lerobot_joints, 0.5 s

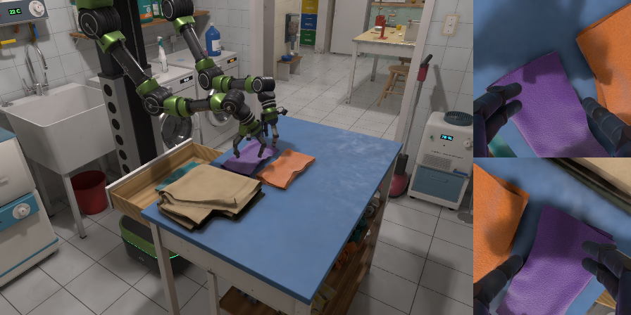R joints -12 30 73 14 -70 157, 682 -77 941, -6 -3 -100, -83 -55 7, 71, tips 0 -45 146, 12 44 147, -12 44 147. L joints -11 30 73 13 -70 157, 683 83 940, -6 4 -100, 84 -54 -7, 73, tips 0 45 146, 12 -44 147, -12 -44 147. Torso joints 690. Base. Camera 1354 -1087 1638, -51 70 -51, 82 57 -3
{"right_j1.pos": -11.5, "right_j2.pos": 30.3, "right_j3.pos": 73.1, "right_j4.pos": 13.7, "right_j5.pos": -69.7, "right_j6.pos": 157.4, "right_grip.pos": 57, "right_thumb_x.pos": 0.0, "right_thumb_y.pos": -44.8, "right_thumb_z.pos": 145.7, "right_index_x.pos": 11.5, "right_index_y.pos": 43.6, "right_index_z.pos": 146.7, "right_middle_x.pos": -11.5, "right_middle_y.pos": 43.6, "right_middle_z.pos": 146.7, "left_j1.pos": -11.2, "left_j2.pos": 30.3, "left_j3.pos": 73.0, "left_j4.pos": 13.1, "left_j5.pos": -69.7, "left_j6.pos": 157.3, "left_grip.pos": 58, "left_thumb_x.pos": 0.0, "left_thumb_y.pos": 45.4, "left_thumb_z.pos": 145.6, "left_index_x.pos": 11.5, "left_index_y.pos": -44.4, "left_index_z.pos": 146.8, "left_middle_x.pos": -11.5, "left_middle_y.pos": -44.1, "left_middle_z.pos": 146.9, "t1.pos": 690.2, "forward.pos": 0.0, "left.pos": 0.0, "turn_left.pos": 0.0}

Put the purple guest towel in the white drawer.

{"right_j1.pos": -12.8, "right_j2.pos": 33.5, "right_j3.pos": 60.6, "right_j4.pos": 12.8, "right_j5.pos": -64.2, "right_j6.pos": 156.7, "right_grip.pos": 55, "right_thumb_x.pos": 0.0, "right_thumb_y.pos": -43.9, "right_thumb_z.pos": 145.4, "right_index_x.pos": 11.5, "right_index_y.pos": 42.0, "right_index_z.pos": 146.7, "right_middle_x.pos": -11.5, "right_middle_y.pos": 43.1, "right_middle_z.pos": 146.7, "left_j1.pos": -12.4, "left_j2.pos": 33.5, "left_j3.pos": 60.4, "left_j4.pos": 11.6, "left_j5.pos": -63.9, "left_j6.pos": 157.0, "left_grip.pos": 58, "left_thumb_x.pos": 0.0, "left_thumb_y.pos": 45.2, "left_thumb_z.pos": 145.5, "left_index_x.pos": 11.5, "left_index_y.pos": -44.1, "left_index_z.pos": 146.8, "left_middle_x.pos": -11.5, "left_middle_y.pos": -44.0, "left_middle_z.pos": 146.9, "t1.pos": 690.2, "forward.pos": 0.0, "left.pos": 0.0, "turn_left.pos": 0.0}
